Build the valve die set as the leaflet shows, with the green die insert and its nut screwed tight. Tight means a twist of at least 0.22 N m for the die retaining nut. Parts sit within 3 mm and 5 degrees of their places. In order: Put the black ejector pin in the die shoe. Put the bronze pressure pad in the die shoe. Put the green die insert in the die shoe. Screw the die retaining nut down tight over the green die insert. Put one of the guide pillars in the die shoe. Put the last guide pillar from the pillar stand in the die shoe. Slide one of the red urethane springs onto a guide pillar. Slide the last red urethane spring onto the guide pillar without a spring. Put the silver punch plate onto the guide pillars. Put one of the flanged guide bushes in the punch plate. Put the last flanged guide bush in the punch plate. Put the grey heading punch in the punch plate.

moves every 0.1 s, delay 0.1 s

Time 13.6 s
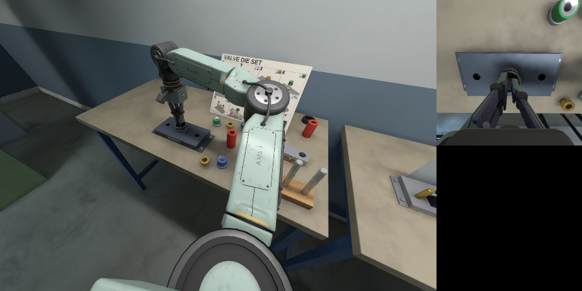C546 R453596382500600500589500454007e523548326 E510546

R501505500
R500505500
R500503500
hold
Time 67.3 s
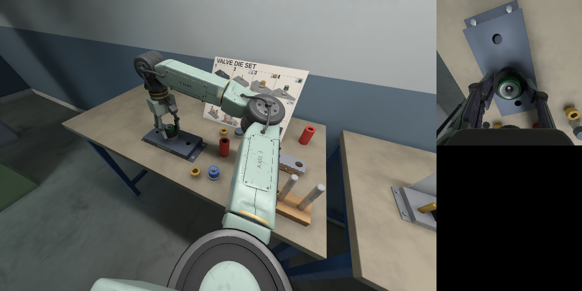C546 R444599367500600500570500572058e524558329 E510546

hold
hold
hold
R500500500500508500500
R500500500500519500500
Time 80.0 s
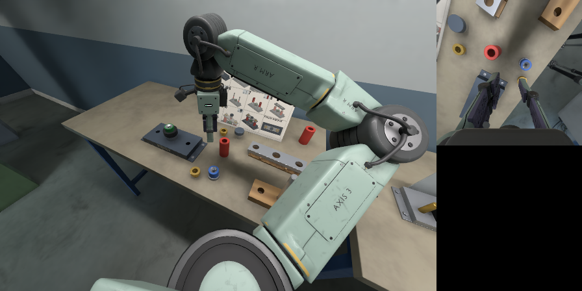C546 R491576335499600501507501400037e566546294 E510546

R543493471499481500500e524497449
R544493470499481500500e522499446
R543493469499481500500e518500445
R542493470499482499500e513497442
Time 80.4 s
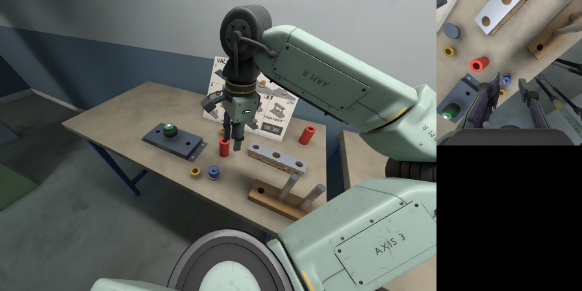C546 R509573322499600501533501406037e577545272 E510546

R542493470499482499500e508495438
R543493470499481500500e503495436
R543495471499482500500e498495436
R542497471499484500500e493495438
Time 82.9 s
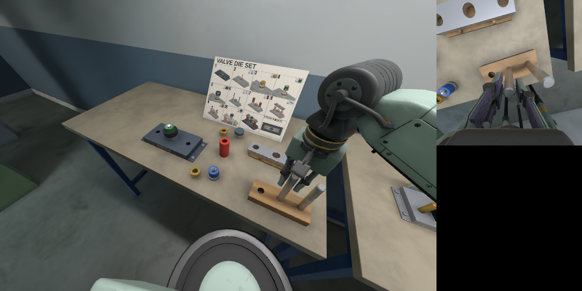C546 R543585297500600500571500429025e579549219 E510546

hold
hold
hold
hold
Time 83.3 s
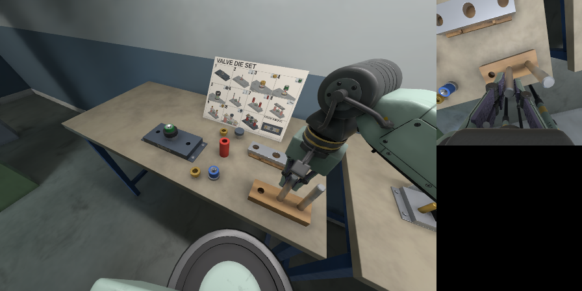C546 R543585298500600500571500429018e579549219 E510546

hold
hold
hold
R500496500
R500490500
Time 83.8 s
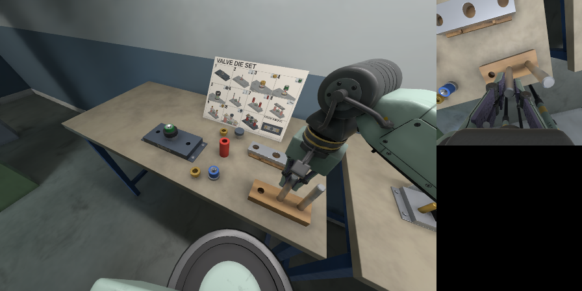C546 R543585298500600500571500429017e579549219 E510546

R500481500
R498472501
R492464506500499500500
R482461512500498500500e498479528
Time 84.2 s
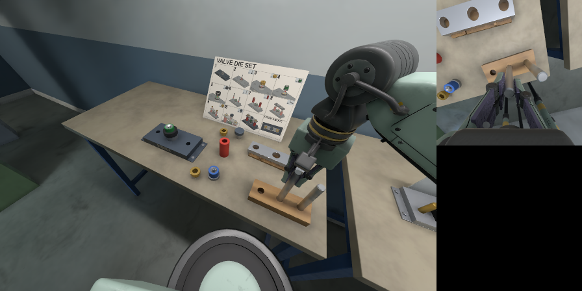C546 R543578298500600500571500429017e579546220 E510546

R470468520500498500500e504487547
R462477526500497500500e506494563
R456485530500497500500e502493567
R455490530500497500500e495491563
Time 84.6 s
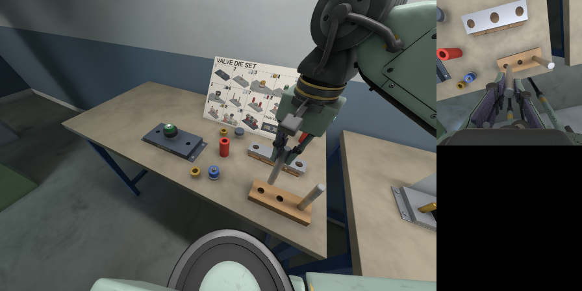C546 R532565305500600500573500432017e579540238 E510546

R454494530500497500500e489488558
R453496532501496501500e484487555
R453496532501496501500
R453496532501496500500
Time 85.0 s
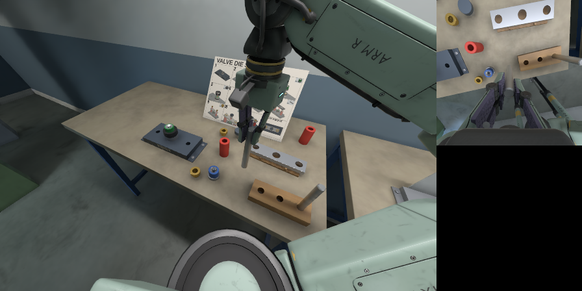C546 R513562318500600499576499435017e575535263 E510546

R454496531501497500500e473493552
R453496532501497500500e470496553
R454497532500496501500e469501551
R454496531500496501500e465502549
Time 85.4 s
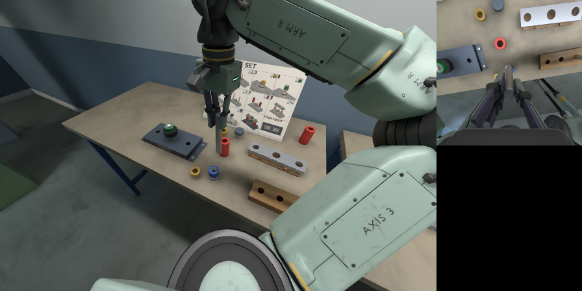C546 R493560331500600499579499439017e563530284 E510546

R454497531501497501500e462500543
R454497531501497500500e459497537
R454496531501496500500e457505539
R454496531501496500500e455507536
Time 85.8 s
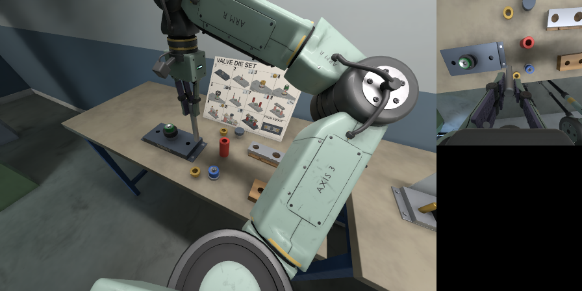C546 R473559344500600499582499443017e547530303 E510546

R454497532501497501500
R454497533501497501500
R454497533501496500500
R454499532501496500500
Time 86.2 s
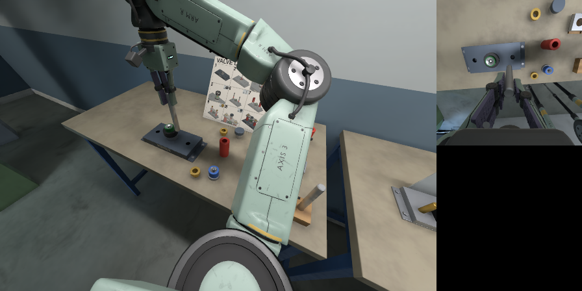C546 R454558357500600499585499448017e526531316 E510546

R455504531501496500500
R457511530502496501500
R462521528502497501500
R469529523501498500500
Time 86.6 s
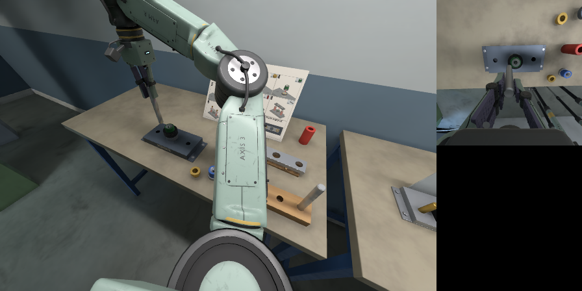C546 R435560369500600499588499453017e503534323 E510546

R480534516
R490532509501499500500
R498523504
R501514501
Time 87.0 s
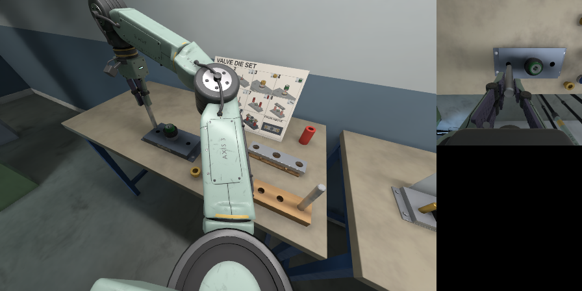C546 R425572376501600500589499455017e494540326 E510546

R501507501
hold
R501500500
hold
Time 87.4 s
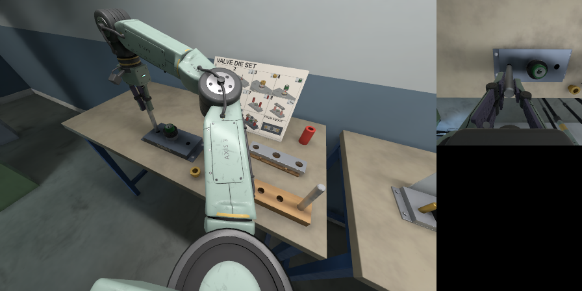C546 R425577377500600500589500455017e496542328 E510546

hold
hold
R500500500500500501500
R501501500
R502503500500500501500
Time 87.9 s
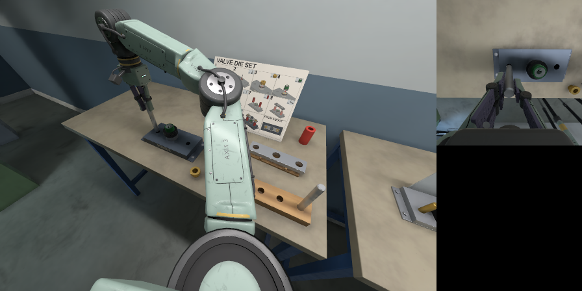C546 R425577377500600500589500455017e496542328 E510546

R501504500
R500505500
R500504500
R501505500
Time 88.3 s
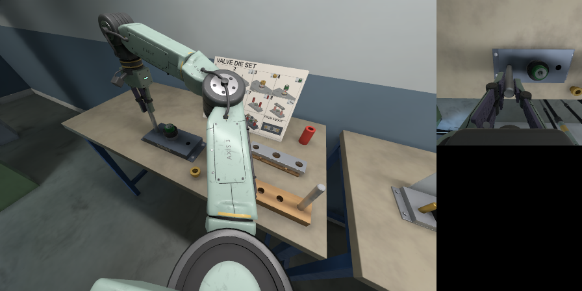C546 R425579377499600500589501455017e498543328 E510546

R501505500
R500505500
R500504500
R500505499
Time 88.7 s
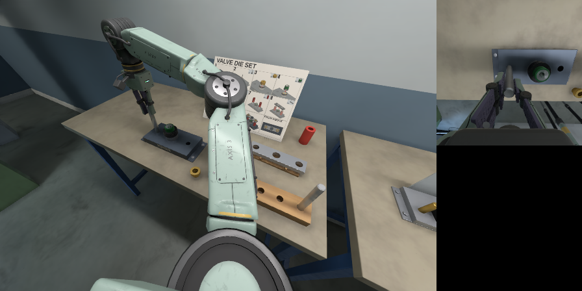C546 R425581377499600500589501455017e499545329 E510546

R500505499
R500505500
R500504500
R500504500
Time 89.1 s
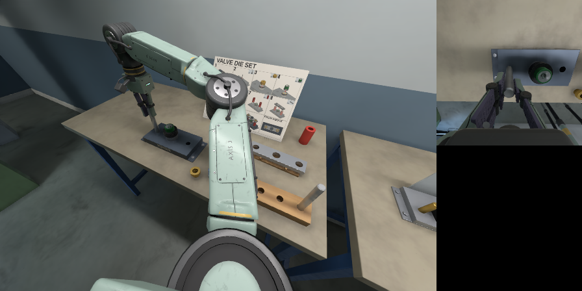C546 R425584377499600500589501455017e499546329 E510546

hold
hold
R500501500500500500519
R500500500
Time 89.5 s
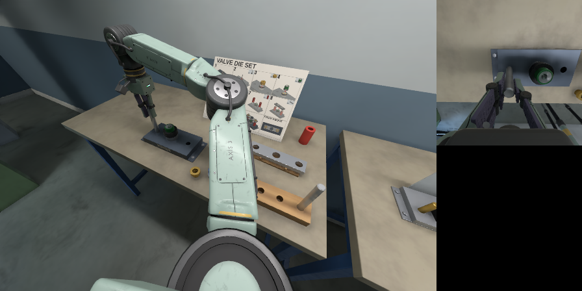C546 R425585377499600500589501455017e499546329 E510546

hold
hold
hold
hold
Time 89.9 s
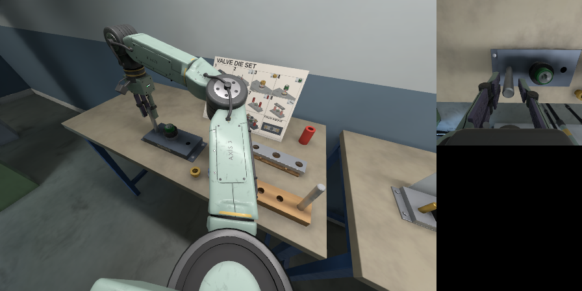C546 R425585377499600500589501455036e499546329 E510546

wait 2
R500495500
R500489500
R500479500
R502472499
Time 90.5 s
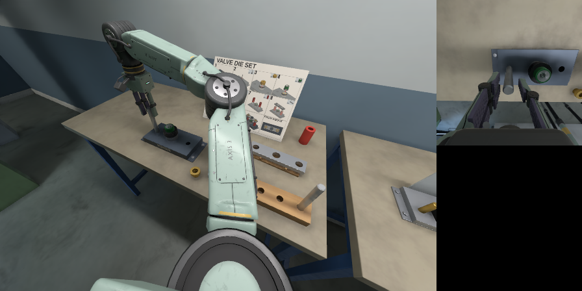C546 R425582377499600500589501455036e499545329 E510546

R509470493
R520474487
R534481479
R542488473
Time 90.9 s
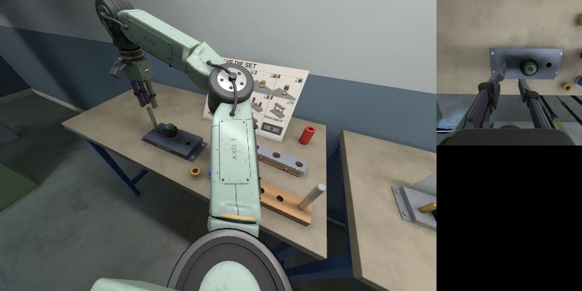C546 R431570373499600500589501455036e501540326 E510546

R548493469
R548496469
R548498470
R548500469e550498477
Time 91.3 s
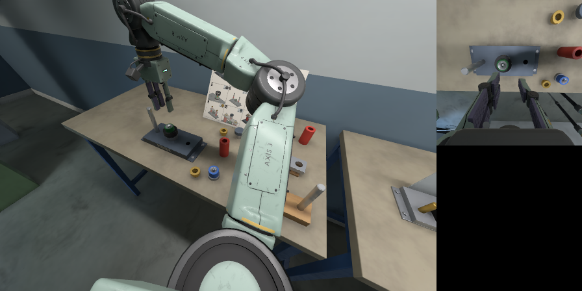C546 R450568361499600501589502455036e523537321 E510546

R549500468
R548500468
R549500469
R549500469
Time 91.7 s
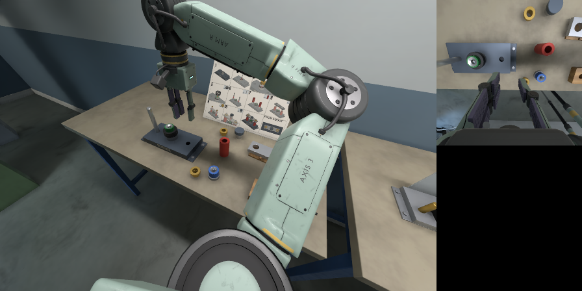C546 R470567348498600501589502455036e545537310 E510546

R549500468
R548500469499500499500
R548500469e536504457
R549500469e534499448
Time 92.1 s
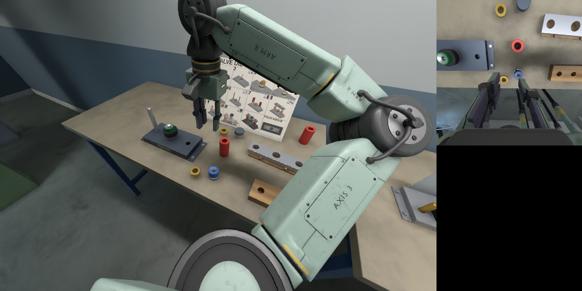C546 R490567335499600501589502455036e562542297 E510546

R549499468e530497443
R549500469e526502443
R549500469e522503440
R549500469499500499500e517502438
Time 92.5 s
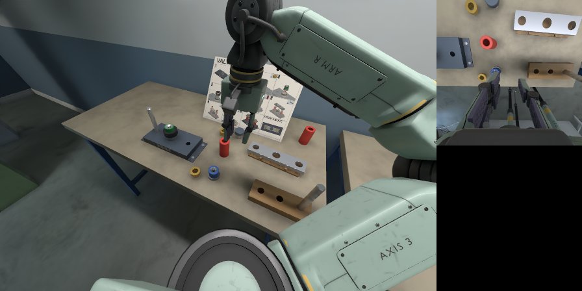C546 R511567322499600501589501455036e576542274 E510546

R549499468e510497432
R549499468e504496428
R548500469e498498432
R548501469e492497433
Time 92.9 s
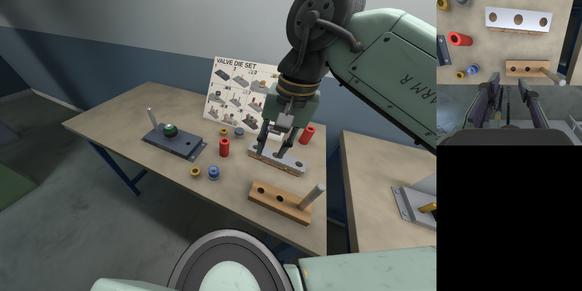C546 R531567309499600501589501455036e581543246 E510546

R548502469e488499438
R547503470e485500443
R539506475e486502456
R531508480499500499500e485498464
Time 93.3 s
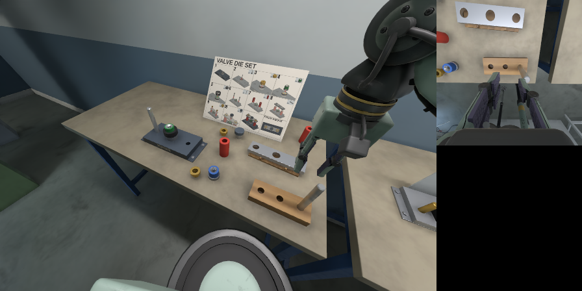C546 R550568296499600501589501455036e577543220 E510546

R519509488e490499478
R510508494e496501490
R504507498
R501504500
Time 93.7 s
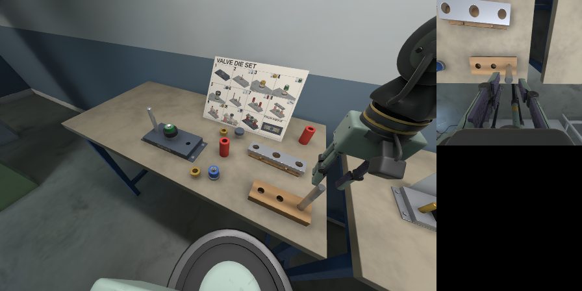C546 R557572291500600500589500455036e573543209 E510546

hold
hold
hold
R498506499
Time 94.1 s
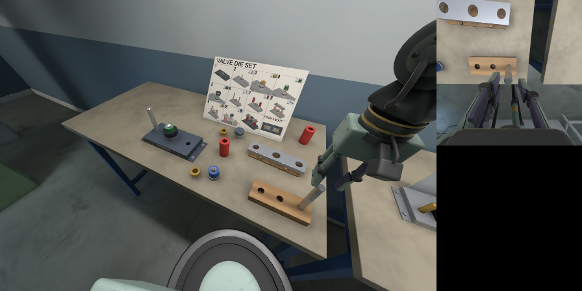C546 R557572292500600500589500455036e573544209 E510546

R497513498
R498522498
R499527499500500500488e502512493
R499525500
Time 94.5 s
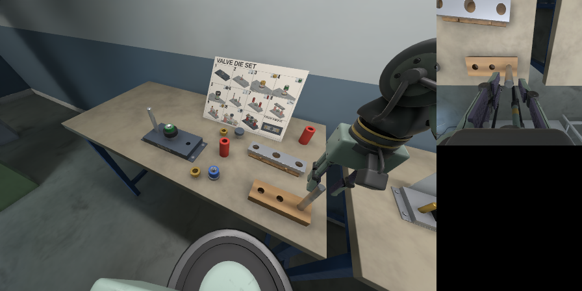C546 R557579291500600500589500455036e574547208 E510546

R500516500
R500507500
hold
hold
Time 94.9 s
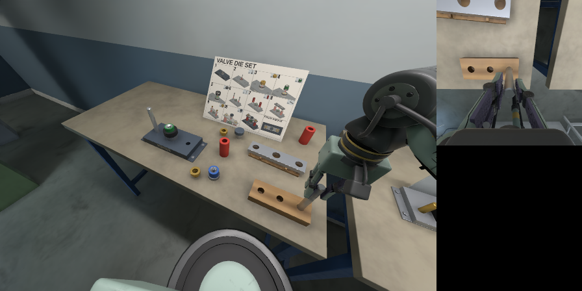C546 R557585291500600500589500455024e574550206 E510546

R500500500500500500485
hold
hold
hold
hold
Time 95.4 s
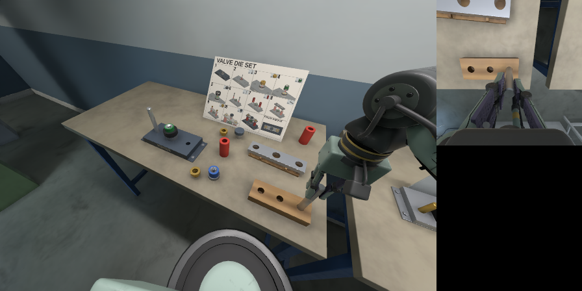C546 R557585291500600500589500455018e574550206 E510546

hold
hold
hold
hold
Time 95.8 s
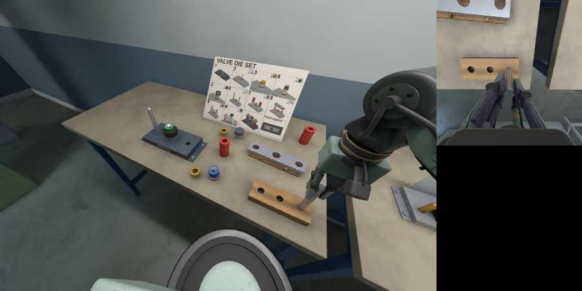C546 R557585291500600500589500455018e574550206 E510546

hold
R500496500
R500490500
R500481500
R498473501
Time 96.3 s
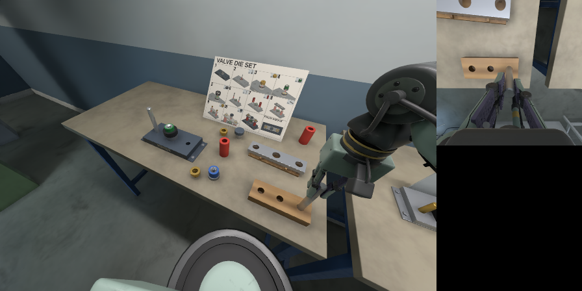C546 R557582291500600500589500455017e574549207 E510546

R491471506e497481510
R482474513e501482520
R470481522e509488535
R460487529e514492548
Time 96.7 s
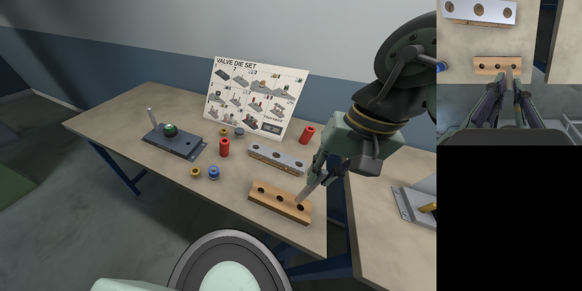C546 R551571295500600500589500455017e574543211 E510546

R457494532e515497557
R455497532e512499561
R455499532e508500563
R455499532e501495560
